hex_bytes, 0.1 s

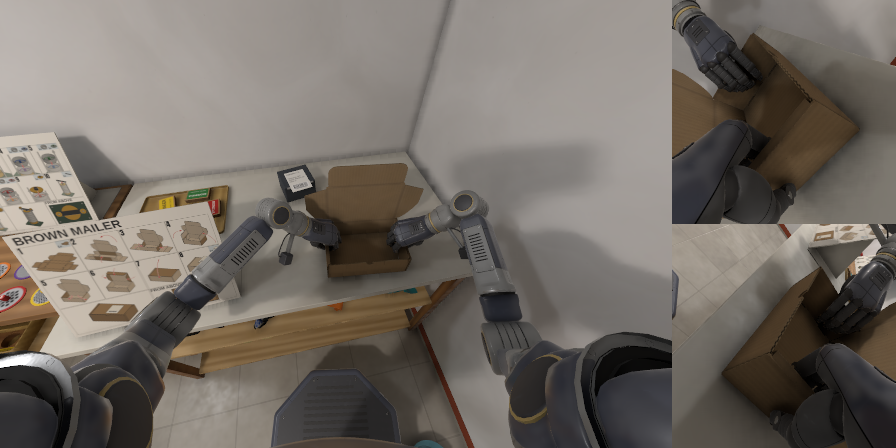R 203 594 393, -4 97 24, -99 0 -15, 3, tips 15 38 123, 23 57 124, 3 56 122, -12 56 119, -27 56 109. L -33 594 394, 0 97 24, -100 0 -2, 3, tips 14 -42 121, 19 -60 124, 4 -60 124, -13 -59 121, -28 -61 110. Base. Camera 622, 0 77 64, 100 0 0

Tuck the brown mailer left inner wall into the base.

7FB8018017EA7B6814FFF8008008008008008008008008008008008008008008007FB8018068207BC808FFF7FF7F47FC800800800800800800800800800805814800800800800
